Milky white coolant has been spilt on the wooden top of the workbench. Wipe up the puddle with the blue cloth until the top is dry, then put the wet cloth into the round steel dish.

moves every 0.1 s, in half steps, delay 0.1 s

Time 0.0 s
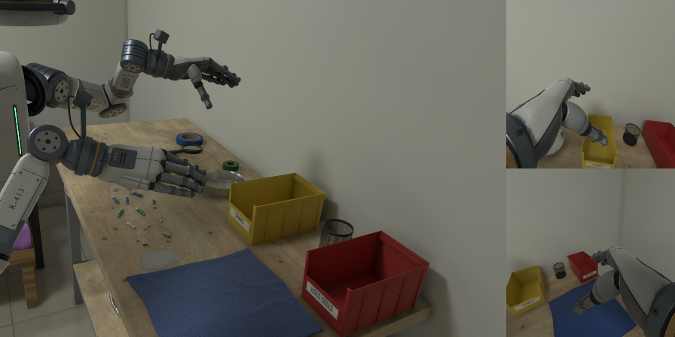C523 R469583433548564560588465467096t515488623i521606624m504606625r487607622l472604602e403607366 L486560516576563484450540423096t515512623i521394624m504394625r487393622l472396602e406583548

hold
R500500490500502500500 L500502500498508501500
R503500476500506500500 L500504503496520505500
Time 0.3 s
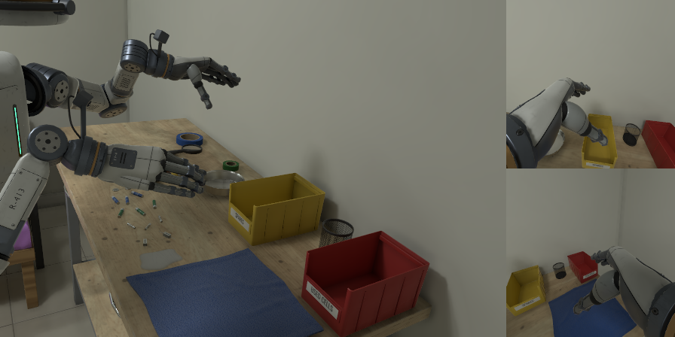C523 R470583432548564559588465466096t515488623i521606624m504606625r487607622l472604602e403607365 L486560515575563482449540424096t515512623i521394624m504394625r487393622l472396602e405584548

R505500458500508500500 L498508504492534506500
R505500445500512500500 L498512504491544504500
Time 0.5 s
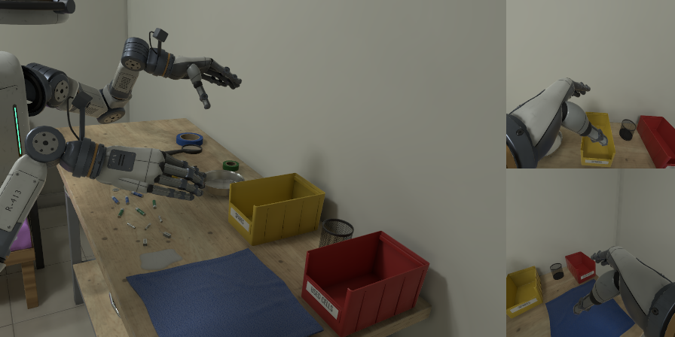C523 R470583429550564558587466464096t515488623i521606624m504606625r487607622l472604602e402607364 L486561515572565475442537428096t515512623i521394624m504394625r487393622l472396602e404586547

R505500445500512500500 L499518498491550501500
R505500458500510500500 L499522496492554499500
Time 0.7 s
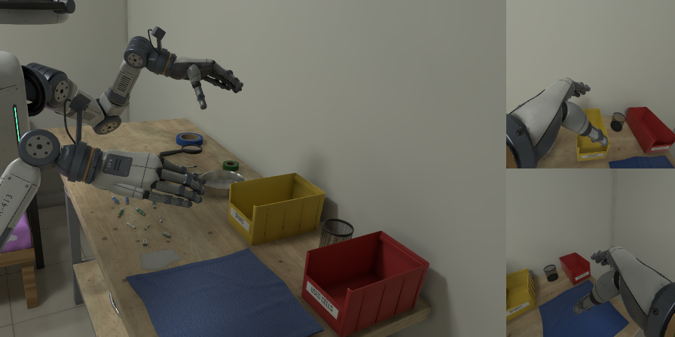C523 R471583423552564556585466460096t515488623i521606624m504606625r487607622l472604602e400606361 L485562515565564460429534438096t515512623i521394624m504394625r487393622l472396602e402593544

R503500473500506500500 L500528493494554495500
L502532489496554491500
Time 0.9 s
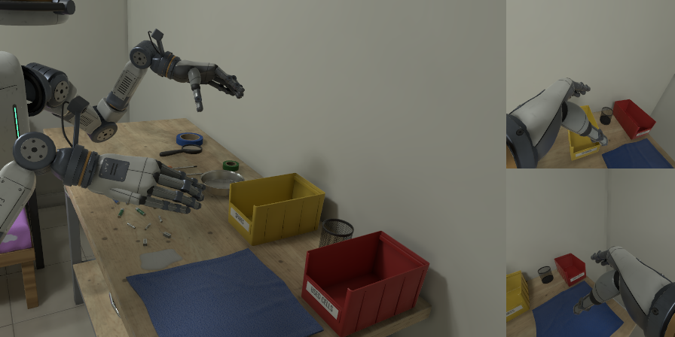C523 R471583419554564554584465458096t515488623i521606624m504606625r487607622l472604602e397606359 L485565514556563446418532453096t515512623i521394624m504394625r487393622l472396602e400598541

L502536482498554487500
L503542476499552481500
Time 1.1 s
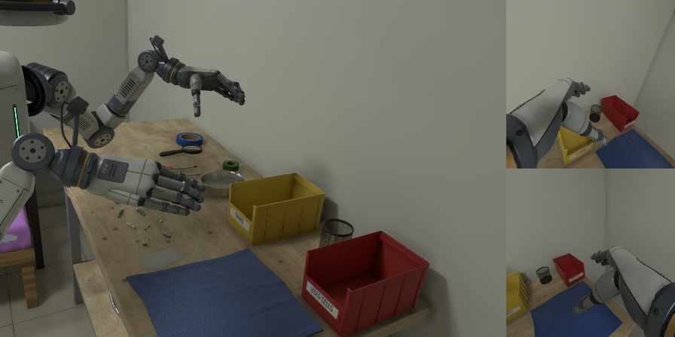C523 R471583418554564554584466457096t515488623i521606624m504606625r487607622l472604602e397606358 L485570511543559432410536475096t515512623i521394624m504394625r487393622l472396602e398603538

L504548471502550479500
L506552467504548475500
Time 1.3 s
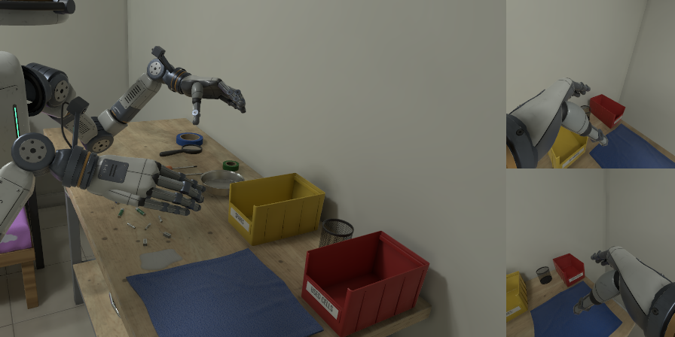C523 R471583418554564554584466457096t515488623i521606624m504606625r487607622l472604602e397606358 L485573509537557426410541487096t515512623i521394624m504394625r487393622l472396602e398605536

L507558458509548471500
L508562453513544469500
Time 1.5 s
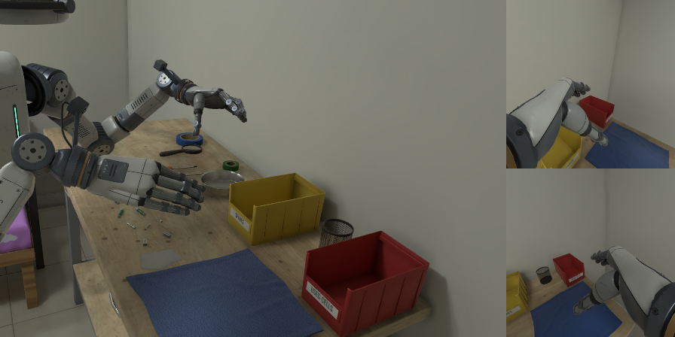C523 R471583418554564554584465457096t515488623i521606624m504606625r487607622l472604602e397606358 L485579505528555421414550504096t515512623i521394624m504394625r487393622l472396602e400608533

L508564448516542467500
L508568445520540466500
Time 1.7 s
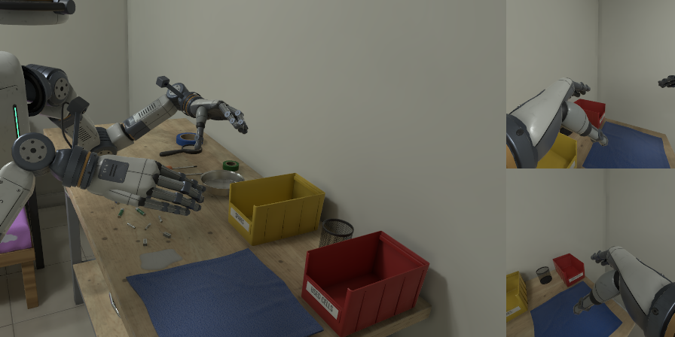C523 R471583418554564554584465457096t515488623i521606624m504606625r487607622l472604602e397606358 L486588498520557420425561525096t515512623i521394624m504394625r487393622l472396602e405611528

L509570443523536467500
L510574437528536466500
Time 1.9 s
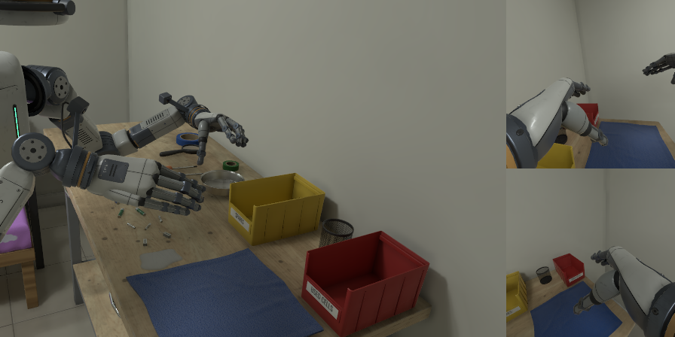C523 R471583418554564554584465457096t515488623i521606624m504606625r487607622l472604602e397606358 L487594494517560422434566536096t515512623i521394624m504394625r487393622l472396602e406612526

L510576434530534467500
L511576432533530467500
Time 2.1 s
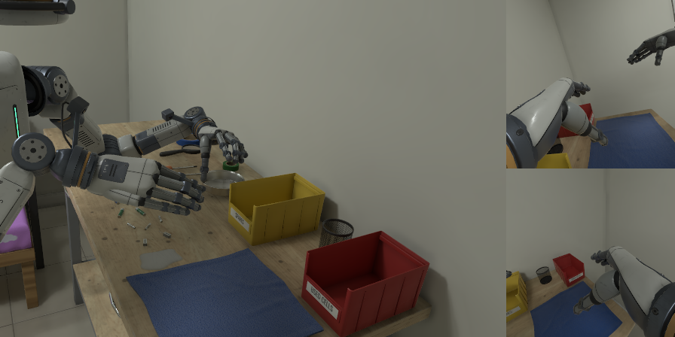C523 R471583418554564554584465457096t515488623i521606624m504606625r487607622l472604602e397606358 L488602487514566426448568551096t515512623i521394624m504394625r487393622l472396602e410612524

L509578430537528469500
L511578429538526471500
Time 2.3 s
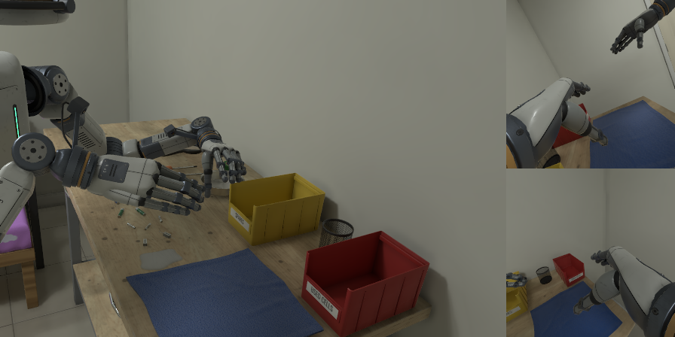C523 R471583418554564554584465457096t515488623i521606624m504606625r487607622l472604602e397606358 L489611479515573434463566565096t515512623i521394624m504394625r487393622l472396602e413613521

L511576429539526472500
L510576427542524473500
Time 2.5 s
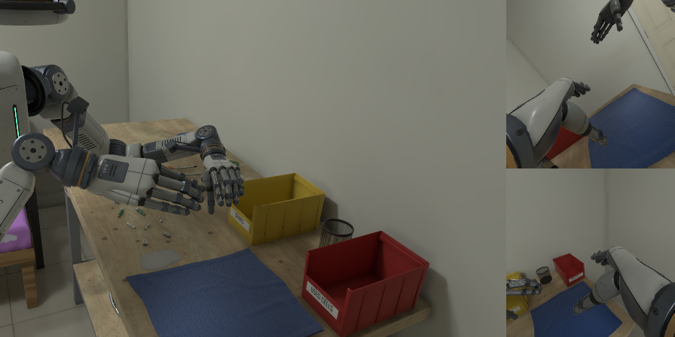C523 R471583418554564554584465457096t515488623i521606624m504606625r487607622l472604602e397606358 L490622470517582446480557580096t515512623i521394624m504394625r487393622l472396602e417613517

L510578424545522473500
L510578424546520478500
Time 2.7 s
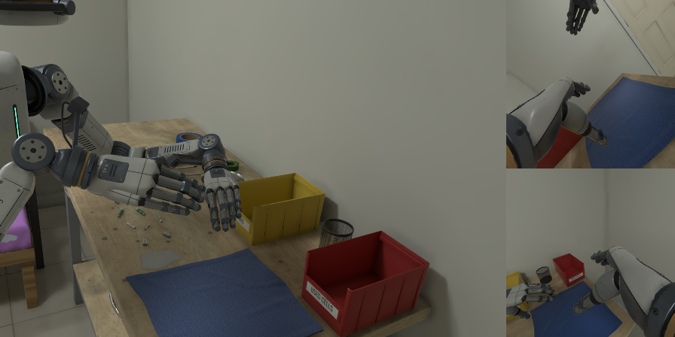C523 R471583418554564554584465457096t515488623i521606624m504606625r487607622l472604602e397606358 L491629464520587456490547588096t515512623i521394624m504394625r487393622l472396602e419613515

L510576427545518481500
L509572430543516482500
